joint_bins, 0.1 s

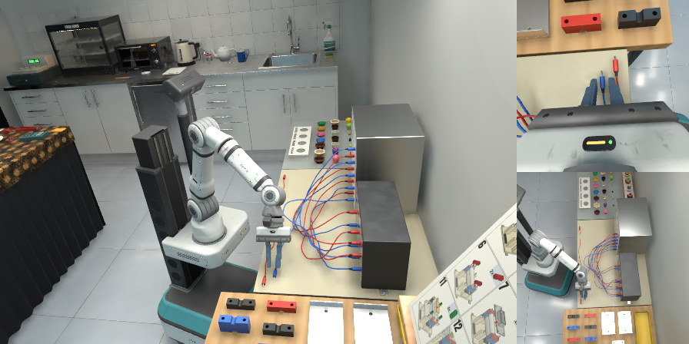R joints 18 12 108 -40 45 79, 537 -263 41, 18 -54 -82, -95 -32 0, 21. Torso joints 226. Base. Camera 998 -1059 909, -45 75 -49, 88 46 -11

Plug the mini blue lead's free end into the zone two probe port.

128 129 129 127 127 129 48 128 128 128 128
